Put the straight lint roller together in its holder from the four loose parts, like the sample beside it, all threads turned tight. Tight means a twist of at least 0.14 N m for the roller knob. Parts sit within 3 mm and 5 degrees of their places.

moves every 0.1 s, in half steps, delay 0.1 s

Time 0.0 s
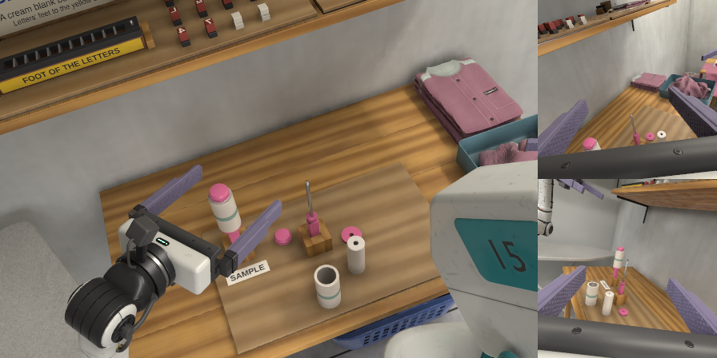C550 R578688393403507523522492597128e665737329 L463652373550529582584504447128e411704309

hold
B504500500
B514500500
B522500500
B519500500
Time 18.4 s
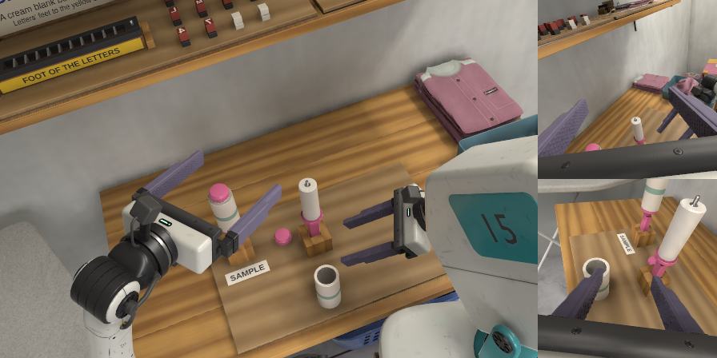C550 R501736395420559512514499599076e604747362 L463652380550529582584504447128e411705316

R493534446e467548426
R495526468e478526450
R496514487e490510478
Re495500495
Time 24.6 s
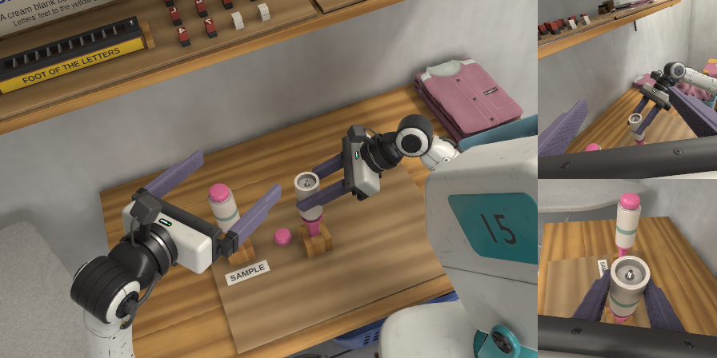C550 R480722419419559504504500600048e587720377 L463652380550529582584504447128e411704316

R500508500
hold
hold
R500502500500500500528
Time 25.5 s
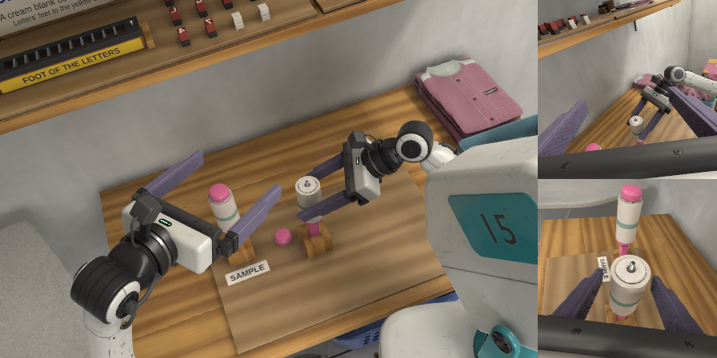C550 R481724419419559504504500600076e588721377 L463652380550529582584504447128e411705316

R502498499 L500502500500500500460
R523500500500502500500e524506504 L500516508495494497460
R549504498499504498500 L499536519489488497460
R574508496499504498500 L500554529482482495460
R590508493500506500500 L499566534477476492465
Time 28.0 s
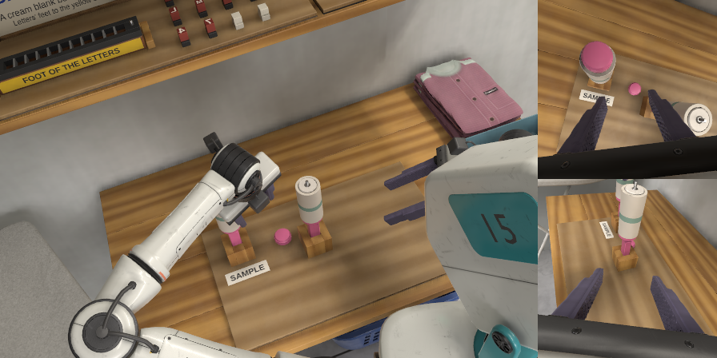C550 R524728415421560512514500599076e621736370 L458719412496593535574479564066e418661325

L506566527475474493500
L508570529477474492500
L513580532477474492500
L518586532479474491500e540516582
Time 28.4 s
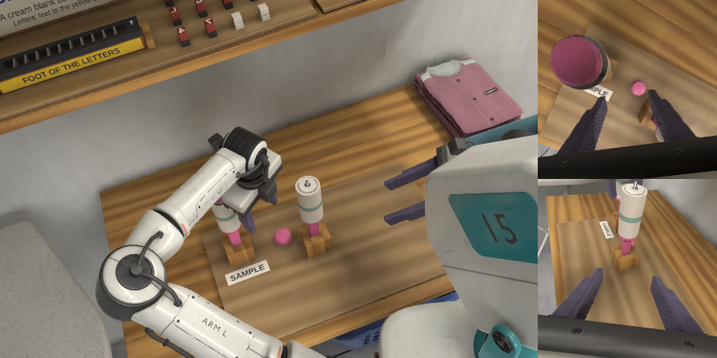C550 R524728415421560512514500599076e621736370 L459734418496599516558489581066e426655339

L523582529481478493500e535526573
L523572523486484494500
L521556517493490496500
L518540512495494497500
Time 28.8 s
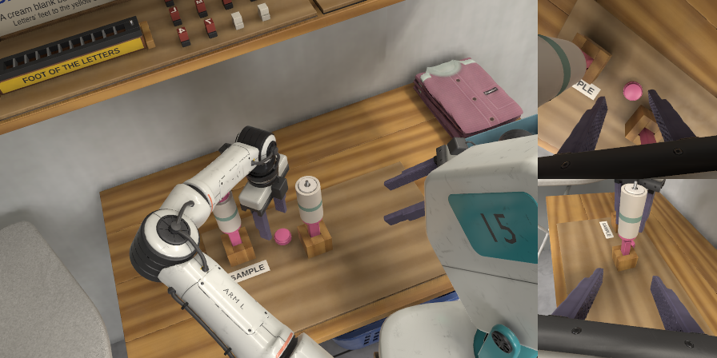C550 R524728415421560512514500599076e621736370 L464751423499600501545499589066e435659356

L510522506
hold
L500500500
hold
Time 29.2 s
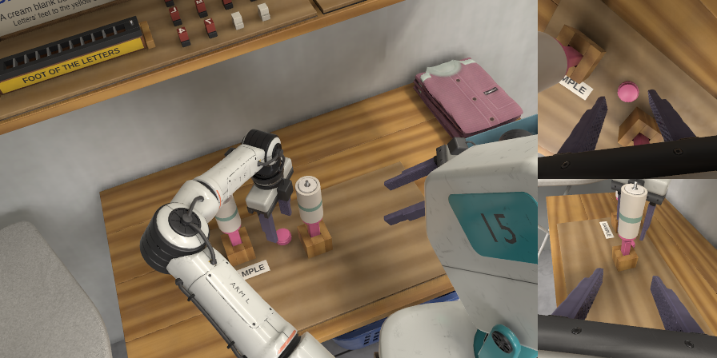C550 R524728415421560512514500599076e621736370 L466755424500600500543500590066e438661360

L500502500
L500520500
L502540501500498500500
L502546501
L501540502
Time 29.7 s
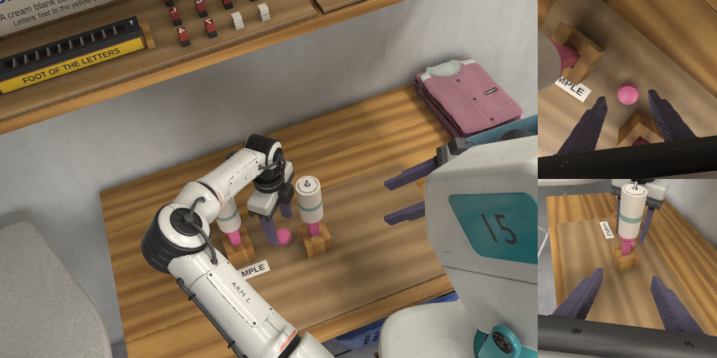C550 R524728415421560512514500599076e621736370 L466759425500600500543500590066e438663361

L500532500
L499526498
L500516500
hold
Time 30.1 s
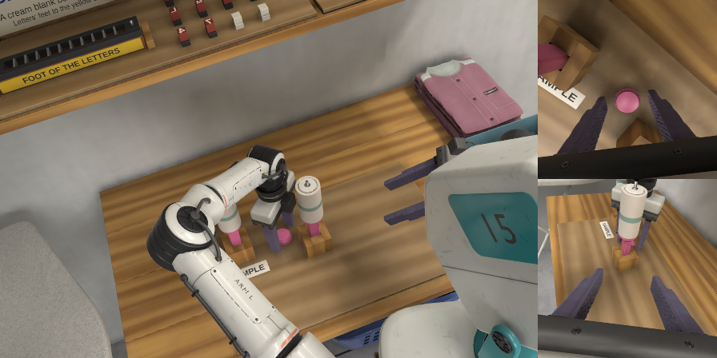C550 R524728415421560512514500599076e621736370 L466767425500600500542500591066e439665363

hold
L500498500500500500465
hold
hold
hold
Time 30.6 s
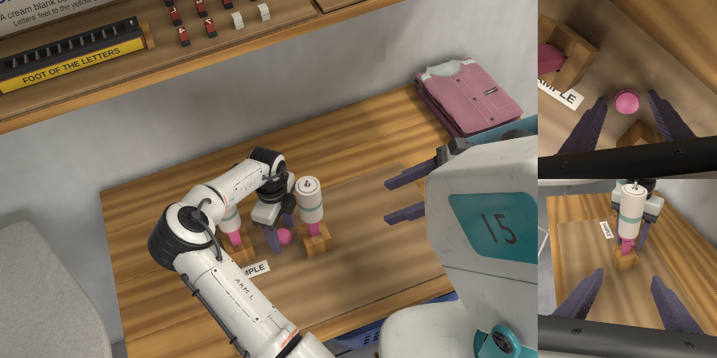C550 R524728415421560512514500599076e621736370 L466767425500600500543500591063e439666364

hold
hold
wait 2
L499476511
L497446519500502500500e501490496
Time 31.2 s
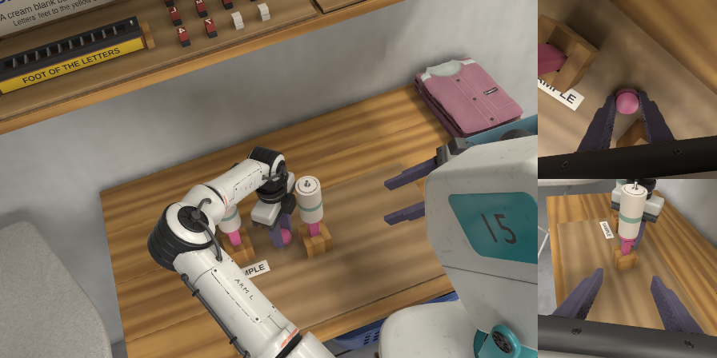C550 R524728415421560512514500599076e621736370 L466767425500600500543500591037e439666364

L496418522500504500500
L494404516500508500500
L497394503500514500500
L498392486501518502500
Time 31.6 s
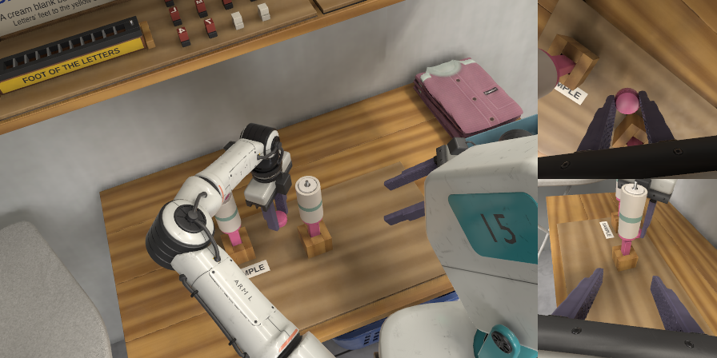C550 R524728415421560512514500599076e621736370 L465751429501600500545500589037e439661362

L499394467500522500500e484466459
Re507496502 L498400455498528501500e477472455
R500500500 L497408447498534501500e478476452
L501414446498536501500e481478455
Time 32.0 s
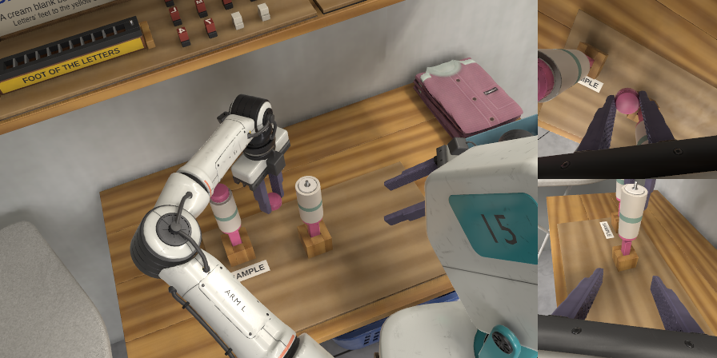C550 R524728415421560511514500599076e622736370 L465728423500600501560499580037e436653353

L509426452498536501500
L517438464498538501500
L530450481498538501500
L545460498500538500500
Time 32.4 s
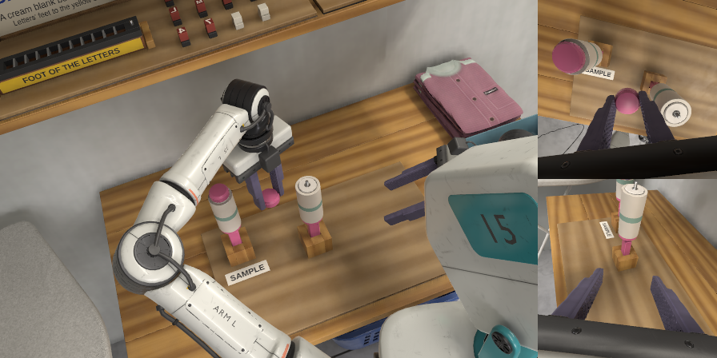C550 R524728415421560512514500599076e622736370 L467712413500600501580500560037e433649345

L564474519500534500500
L574488533499528498500
L564496534499520498500
L543502525500512500500e530502531
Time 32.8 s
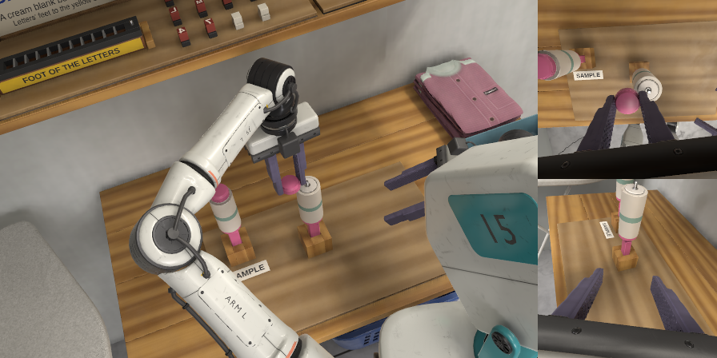C550 R524728415421560512514500599076e622736370 L479706415500600500592500538037e442645351

L520502513
hold
L501500502
L500500500
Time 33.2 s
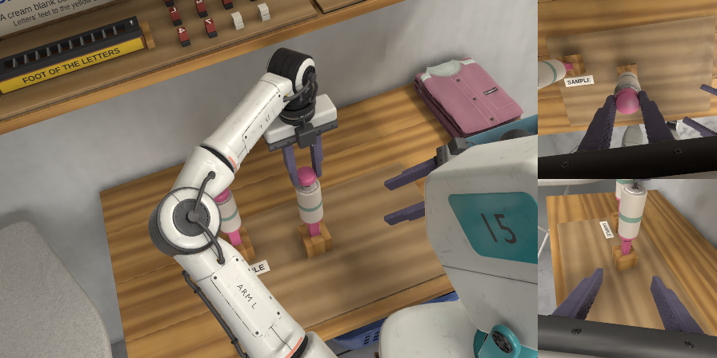C550 R524728415421560512514500599076e622736370 L485706419500600500594500533037e446645355

hold
L500506500
L500514500
L500516500
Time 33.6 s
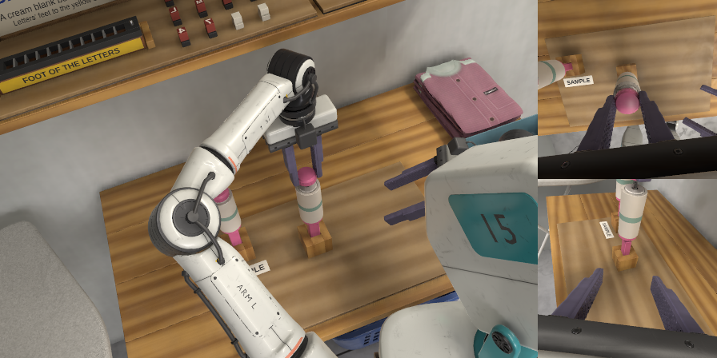C550 R524728415421560512514500599076e622736370 L485707419500600500594500533037e446645355

L500514500
L500514500
L500512500
L500508500
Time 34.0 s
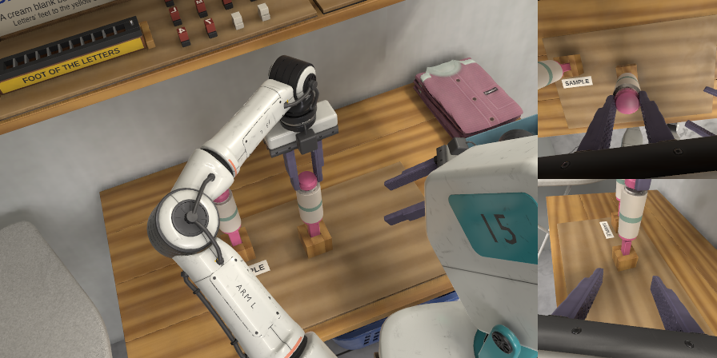C550 R524728415421560512514500599076e622736370 L485710419500600500594500533037e445646355

hold
hold
L500504500499544498500
L500504500499588498500
L500504500500604500500e488522510
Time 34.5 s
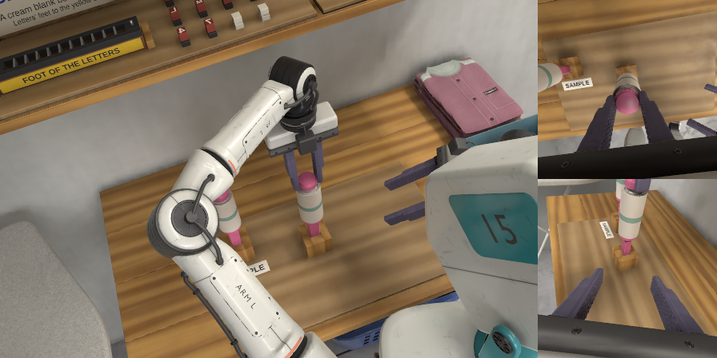C550 R524728415421560512514500599076e622736370 L485710419500600500598500522037e445646355

L500504500500604500500
L500504500499606498500
L500506500500606500500e490522509
L500506500500606500500
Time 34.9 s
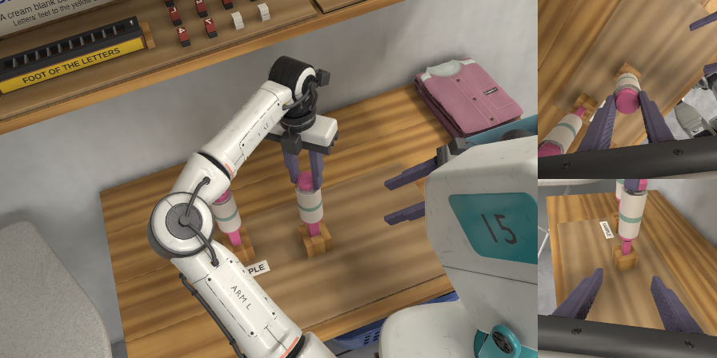C550 R524728415421560512514500599076e622736370 L485710419500600500585500447037e443650357

L500506500498606501500
L500506500500606500500
L498506501500606500500
L498506501498606501500
